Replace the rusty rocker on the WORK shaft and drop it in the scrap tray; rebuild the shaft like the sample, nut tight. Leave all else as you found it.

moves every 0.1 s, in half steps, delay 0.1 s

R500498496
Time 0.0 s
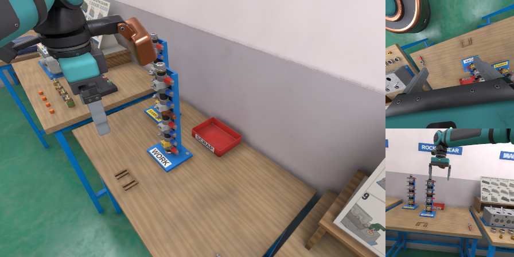C541 R451565336500600500443500582110

hold
R500496494 B500501500
R502496492 B500503500
R502496488 B501505500
R505498486 B501506500
R507498482 B501507500
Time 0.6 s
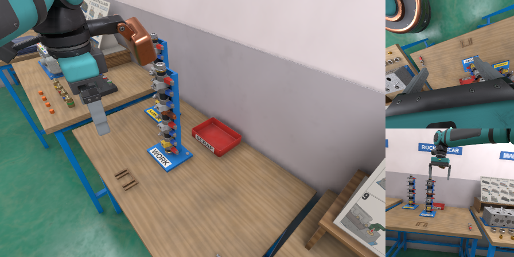C541 R451565336500600500443500582110

R509498478 B501509500
R511496476 B502510500
R511496474 B502512500
R513496471 B502513500
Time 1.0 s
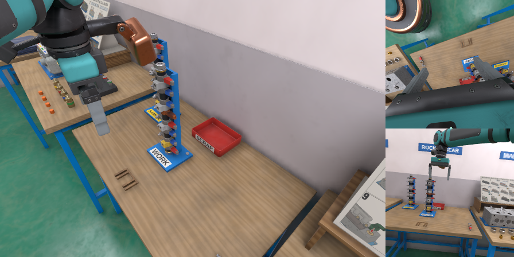C541 R451565336500600500443500582110

R511498468 B502514500
R513498469 B502514500
R515498467 B502515500
R515496465 B502516500
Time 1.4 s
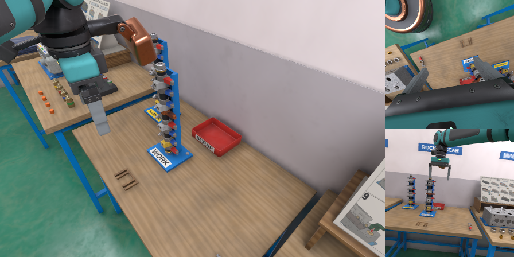C541 R451565336500600500443500582110

R518496463 B502517500
R518496463 B502517500
R518498463 B502517500
R518496461 B502517500
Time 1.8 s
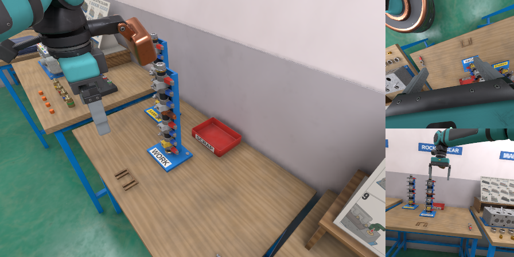C541 R451565336500600500443500582110

R518498461 B502518500
R518498461 B503518500
R516498463 B503518500
R518496463 B503517500
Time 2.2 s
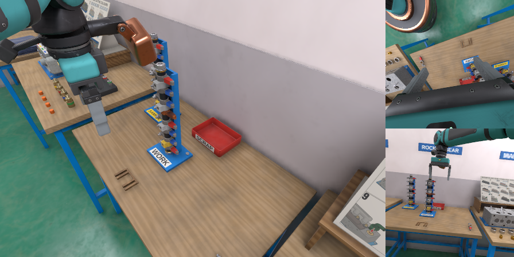C541 R451565336500600500443500582110

R518496463 B502517500
R518496463 B502516500
R515496467 B502515500
R513498469 B502514500
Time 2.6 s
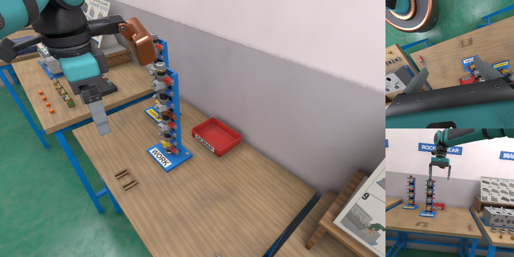C541 R451565336500600500443500582110

R513498469 B502514500
R511498470 B502513500
R511498472 B501512500
R511498476 B501510500
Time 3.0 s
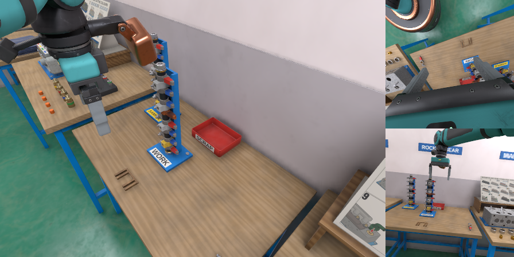C541 R451565336500600500443500582110

R509496478 B501509500
R509496482 B501508500
R507498484 B501506500
R503498486 B501504500
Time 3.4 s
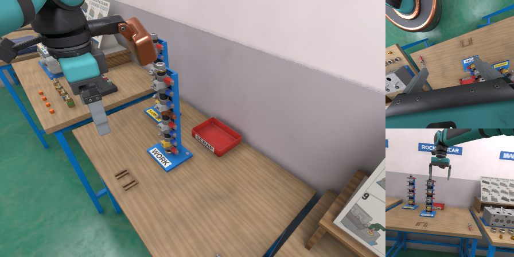C541 R451565336500600500443500582110

R502498490 B501503500
hold
R500498498
hold
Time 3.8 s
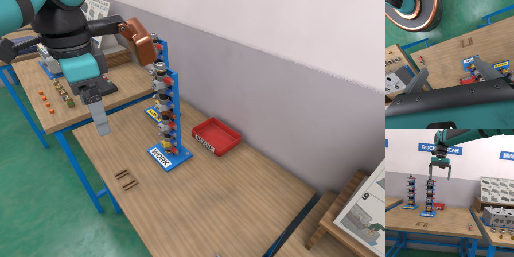C541 R451565336500600500443500582110

hold
hold
R509490520500520500493
R520480545500542500500
R531470573500566500500
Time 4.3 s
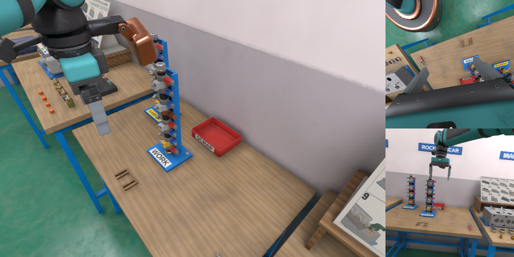C541 R452564338500600500449500586103

R538464588500580500490
R540460596500590500500
R544460600500592500489
R542460600500592498500
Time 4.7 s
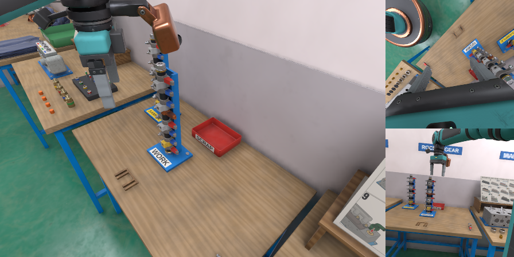C541 R459558354500600500497500600083

R544460600500592498489
R542460600500592500500
R544460600500592500489
R544460600500592500500
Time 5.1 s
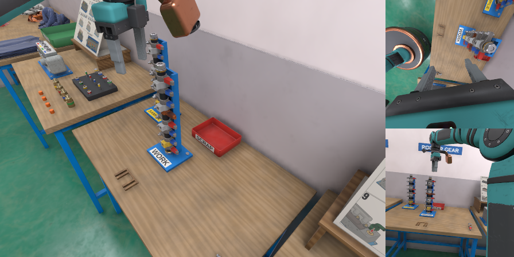C541 R466552370500600500547500588071

R542464596500588500490
R535482581500576500500
R527504563500560500494
R515522535500536500500
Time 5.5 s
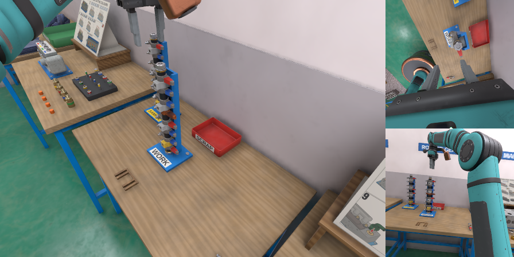C541 R474547390500600499589500546043

R508528512
R500520500
hold
hold
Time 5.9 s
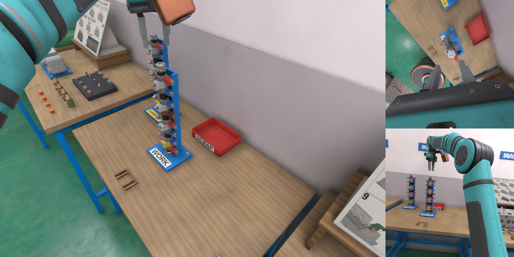C541 R476551393500600499593500536044

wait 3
R500496496
R500494494
hold
R498494494
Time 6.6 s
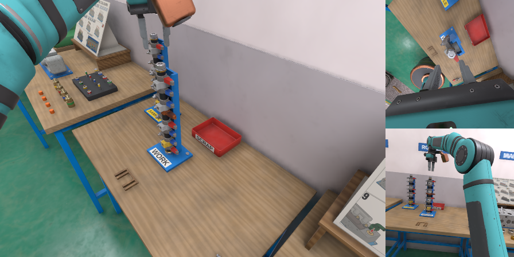C541 R476551393500600499593500536044

hold
hold
hold
R500508498502492500500
R502518502502484500497
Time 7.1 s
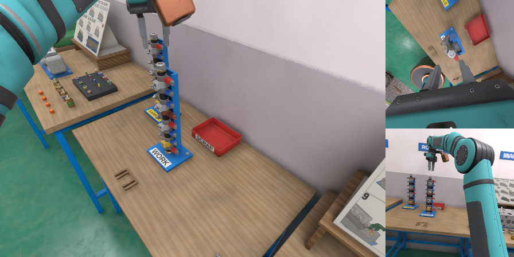C541 R476551393500600499593500536044

R502526504502476500500
R502528506500474498500
R502528504500472498500
R502530504500472500497
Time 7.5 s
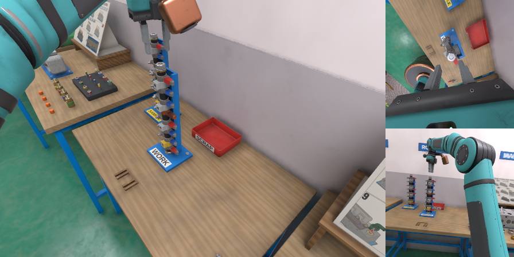C541 R476556394500600500587500550041

R502532504500474500500
R502534504500476500500
R500534502502484500500
R500532498502490500500
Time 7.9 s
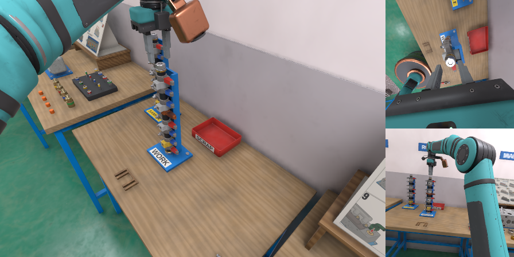C541 R476563396500600500577500563038

R498520496
R498508496500500500462
hold
hold
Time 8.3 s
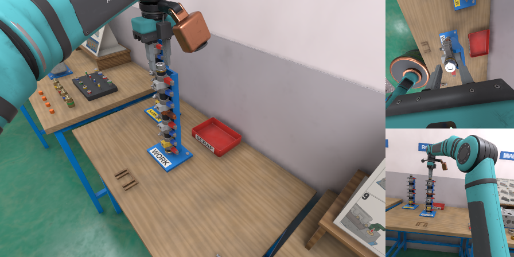C541 R477566396500600500576500565024

hold
R498496496500496500500
R498496496500472500500
R498496496500442500500
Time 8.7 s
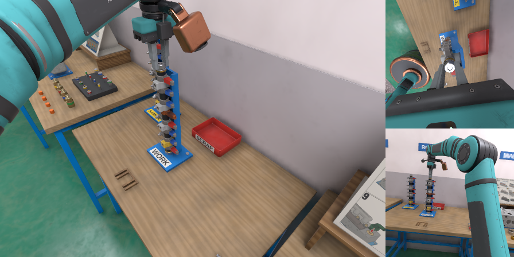C541 R477566396500600500576500565023

R498496496500408500500
R498496496500386500500
R498496496500372500500
R498496496500368500500
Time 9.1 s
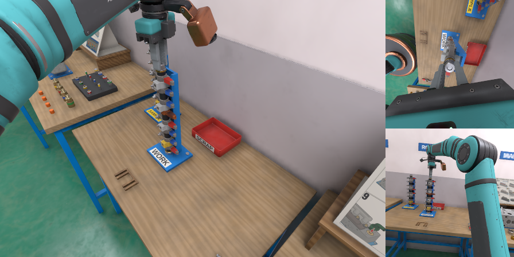C541 R477566396500600500537500593023

R498496496500368500500
R498496496500368500500
R498496494500368500500
R498496494500370500500
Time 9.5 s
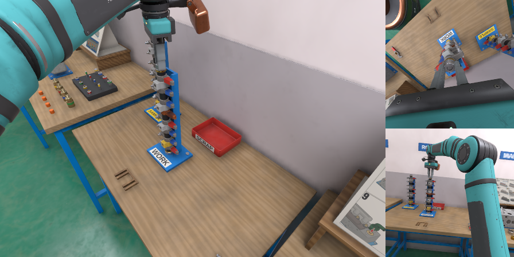C541 R477566396500600500456500590023

R498496494500370500500
R498496494500370500500
R498496494500368500500
R498496494500368500500
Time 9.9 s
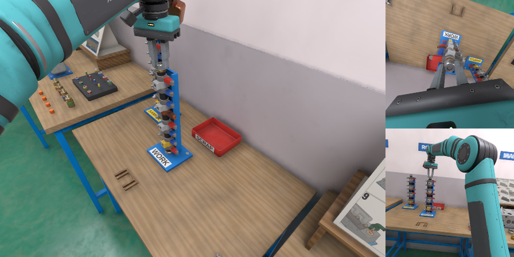C541 R477566396500600500404500529023

R498496494498368500500
R498496494498370500500
R498494494498370500500
R498494494500370500500
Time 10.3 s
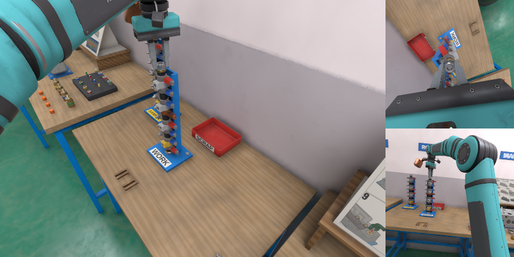C541 R477566396500600500420500440023

R498494494500368500500
R498494494498368500500
R498494494498368500500
R498492494498370500500
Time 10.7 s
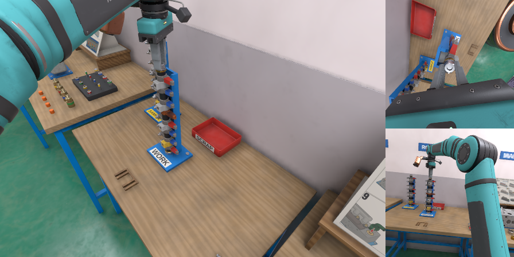C541 R477566396500600500480500402023

R498492494500370500500
R498492496500372500500
R498490496500386500500
R498490496500408500500
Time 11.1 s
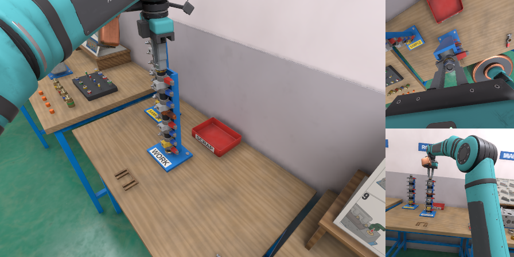C541 R477566396500600500558500418023

R498490496500444498500
hold
hold
hold
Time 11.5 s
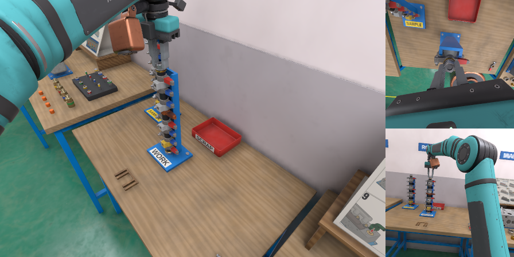C541 R477566396500600500587500450023

R498490496500500500515
hold
hold
hold
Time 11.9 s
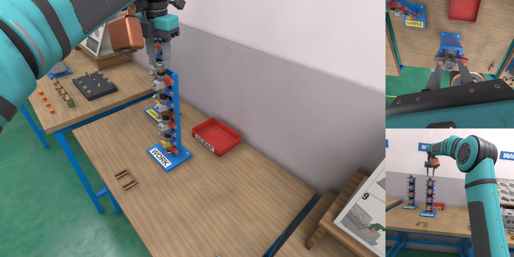C541 R476565396500600500587500450038

R500498496500506500500
R500498496500530500500
R500498496500558500500
R500498498500592500500
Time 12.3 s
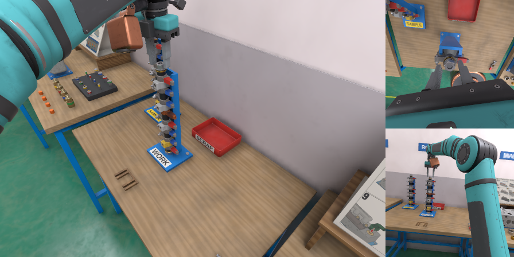C541 R476565396500600500581500441038

R500498498500612500500
R498498496500626500500
R498498496500628500500
R500496496500628500500
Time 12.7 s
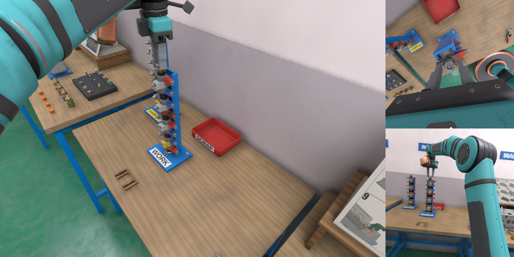C541 R476566396500600500533499406038

R500496498502628500500
R500498498502628500500
R498498496502628500500
R500498496500628500500
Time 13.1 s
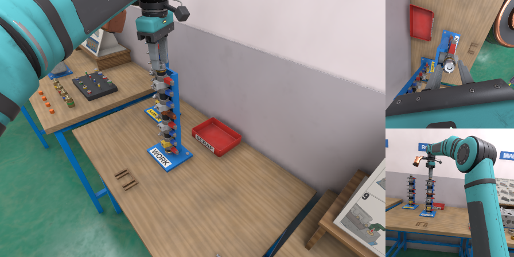C541 R476566396500600499454500411038

R500498496500628500500
R500498498502628500500
R498496496502628498500
R498496496502628498500
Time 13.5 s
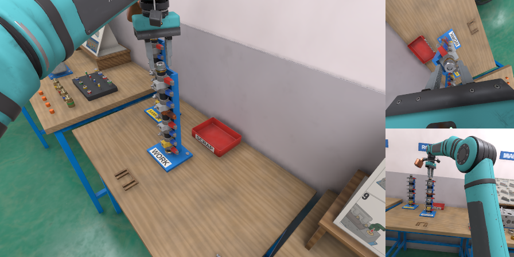C541 R477566396499600500402499483038

R500498496500628500500
R500498498500628500500
R500498498500628500500
R498496498500628498500
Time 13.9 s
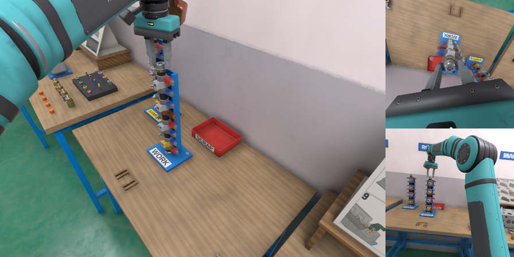C541 R477566396499600500414499552038

R498498496500628498500
R500498496500628500500
R500498498500628500500
R500496498500628500500
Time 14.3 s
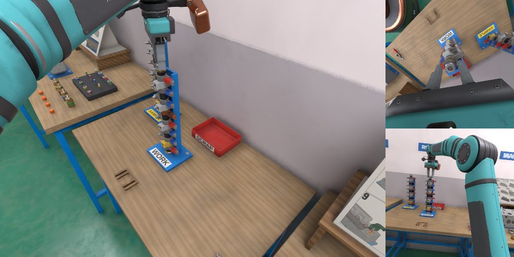C541 R476566396500600500479500598038

R498498498500628500500
R498498496500628500500
R500498496498614500500
R500496498498594500500
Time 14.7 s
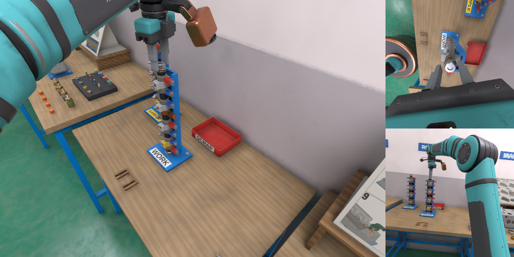C541 R476566396500600501557499582038

R500498498500558500500
R500496498500528500500
R500496496
hold
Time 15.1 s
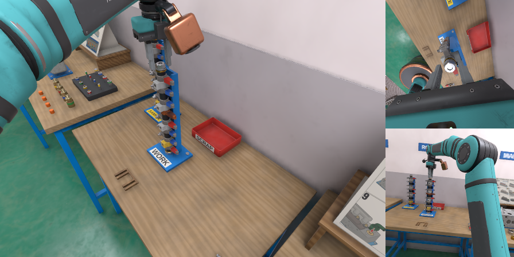C541 R477566396500600500587500550038

hold
R498496496500498500462
hold
hold
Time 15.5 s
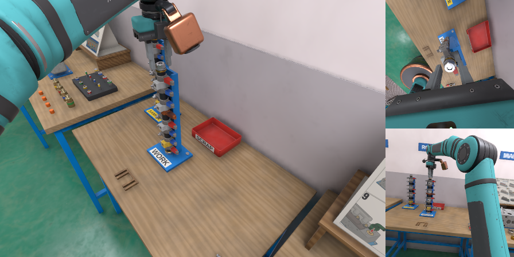C541 R477566396500600500587500550024

hold
R498498496500496500500
R498498496500474500500
R498498496500444500500
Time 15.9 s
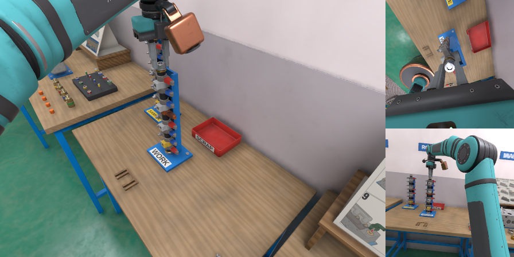C541 R477566396500600500585500553023

R498496496500410500500
R498496496500388500500
R498496496500374500500
R498496496500372500500
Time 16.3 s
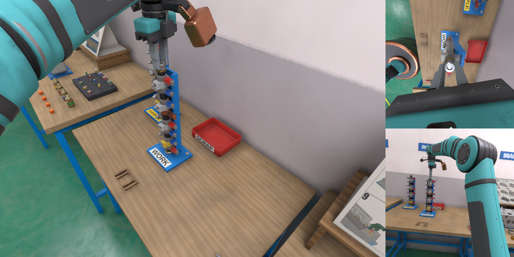C541 R477566396500600500545500589023

R498496496500370500500
R498496496500370500500
R498496496500370500500
R498496496500370500500
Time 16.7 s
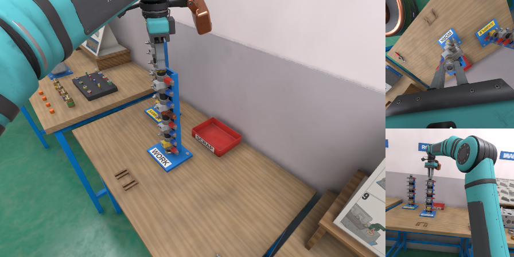C541 R477566396500600500456500590023

R498496496500370500500
R498496496500370500500
R498496494500372500500
R498496494500372500500
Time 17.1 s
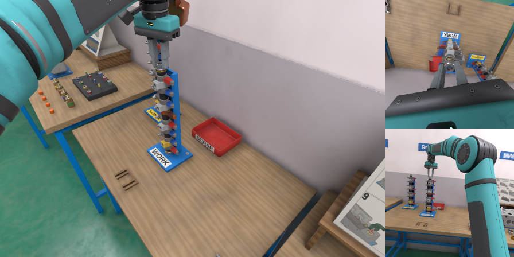C541 R477566396500600500408500539023

R498496494500370500500
R498496494498370500500
R500496494498370500500
R500496494498370500500
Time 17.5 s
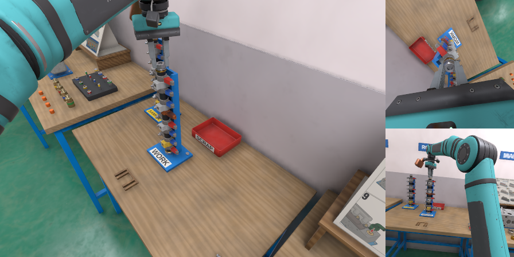C541 R477566396500600500408500460023

R500494496500370500500
R500494496500370500500
R500494496500372500500
R500494496500372500500
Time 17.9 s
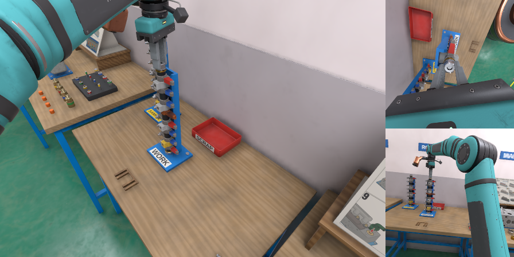C541 R476566396500600500467500405023

R500494496500372500500
R500492496500372500500
R500492496500372498500
R500492498500386498500
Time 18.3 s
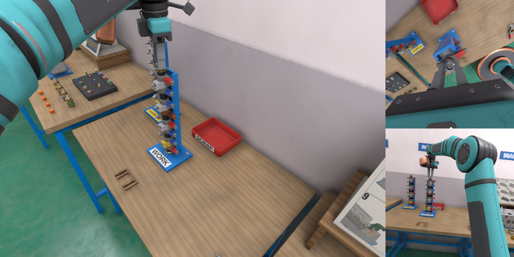C541 R476566396500600500555500416023

R500490498500404500500
R500490498500438500500
R500490498500468498500
hold
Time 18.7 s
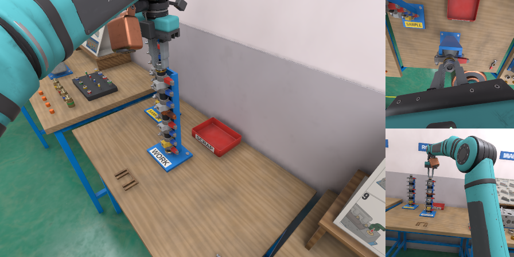C541 R477566396499600499586500449023

hold
hold
R500490498502502500515
hold
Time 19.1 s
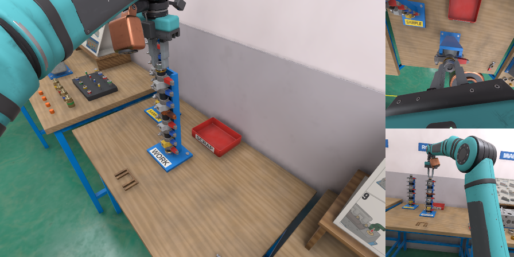C541 R477566396500600499587500451024

hold
hold
R500498498500510498500
R500498496500536498500
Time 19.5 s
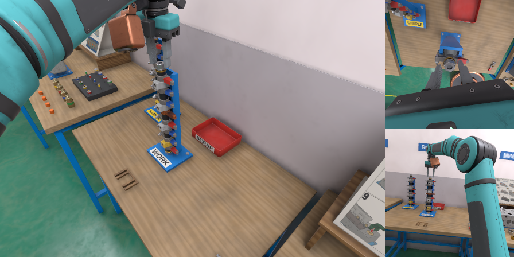C541 R477565396500600500587500450038

R500498496500570500500
R498498496500600500500
R500498498500618500500
R498498498500626500500
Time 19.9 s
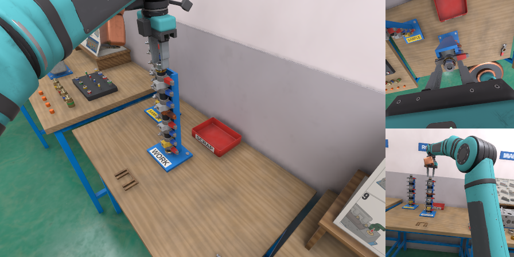C541 R477565396500600500547499412038

R500498496502628500500
R500496496502628500500
R500496496502628500500
R498498498500628500500
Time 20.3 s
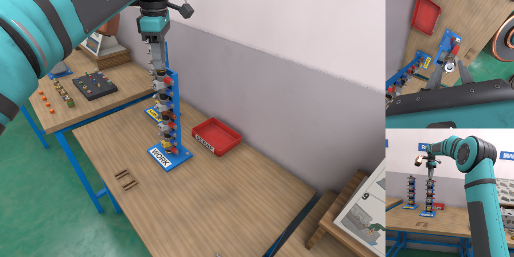C541 R477565396500600500477500403038

R498498498500628500500
R498498496502628500500
R500496496502628500500
R500498496502628500500
